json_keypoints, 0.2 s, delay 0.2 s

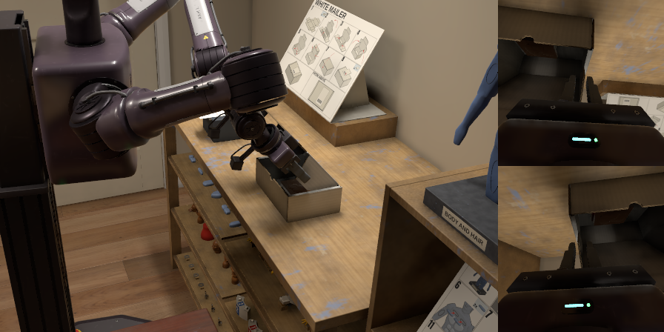R 508 -86 121, 65 7 -76, -10 100 1, 20. L 489 94 121, 65 7 -76, -12 99 -1, 20. Base. Camera 63 -1281 829, 23 85 -48, 97 -25 1
{"right": {"points": [430.1, -95.0, 211.5, 510.2, -106.3, 120.6, 506.3, -66.5, 121.1]}, "left": {"points": [410.8, 86.2, 211.8, 486.7, 114.2, 120.9, 491.3, 74.4, 121.3]}, "base": [0.0, 0.0, 0.000]}

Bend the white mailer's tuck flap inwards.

{"right": {"points": [392.2, -101.6, 240.8, 471.6, -121.9, 148.2, 465.7, -62.2, 149.5]}, "left": {"points": [371.7, 83.9, 241.2, 445.4, 114.5, 148.7, 451.1, 68.8, 149.6]}, "base": [0.1, -0.1, 0.000]}
